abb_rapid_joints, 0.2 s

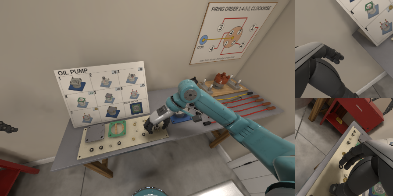R joints 44 40 -36 126 79 -87 -27, 377 -120 61, 0 0 -100, 1 100 0, 46, tips 15 17 124, 23 78 125, 7 78 125. L joints 50 111 -45 134 77 -46 40, 398 410 151, 0 0 -100, -100 0 0, 96, tips 15 12 123, 21 -106 124, 4 -106 125. Torso joints 253. Base. Head -14 44. Camera 170 -20 480, 69 -18 -70, -25 -97 0
T_ROB_R: MoveAbsJ [44.0,40.2,-35.8,125.7,78.9,-86.7,-27.3], vmax, fine, tool0;
T_ROB_R: g_MoveTo 45.9;
T_ROB_R: Set_thumb [15.3,16.7,124.4];
T_ROB_R: Set_index [23.4,77.6,125.4];
T_ROB_R: Set_middle [6.6,77.6,125.2];
T_ROB_L: MoveAbsJ [50.5,110.8,-44.8,133.7,76.5,-46.5,40.0], vmax, fine, tool0;
T_ROB_L: g_MoveTo 96.0;
T_ROB_L: Set_thumb [15.2,12.0,123.1];
T_ROB_L: Set_index [21.2,-105.7,124.2];
T_ROB_L: Set_middle [4.1,-106.2,125.3];
Set_torso [252.7];
Set_base [0.0,0.0,0.0];
Set_head [-14.2,44.4];

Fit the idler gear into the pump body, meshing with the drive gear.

T_ROB_R: MoveAbsJ [43.5,40.0,-36.4,125.5,78.3,-86.4,-28.3], vmax, fine, tool0;
T_ROB_R: g_MoveTo 46.2;
T_ROB_R: Set_thumb [15.4,16.5,124.4];
T_ROB_R: Set_index [23.4,77.8,125.2];
T_ROB_R: Set_middle [6.6,77.8,125.1];
T_ROB_L: MoveAbsJ [50.5,110.8,-44.9,133.7,76.5,-46.4,40.0], vmax, fine, tool0;
